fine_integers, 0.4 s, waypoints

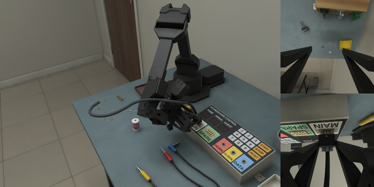R 216 -218 85, -89 2 -46, -2 -100 0, 32. L 396 470 201, -1 2 -100, 0 100 2, 66. Camera 639 284 618, -34 -76 -55, -88 46 -9
21596,-21825,8544,-26696,262,16271,3201,39598,47010,20063,53,-31330,-280,6600

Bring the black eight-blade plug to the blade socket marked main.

21551,-21827,8323,-26701,279,16277,2200,39576,47003,20070,44,-31328,-291,6600
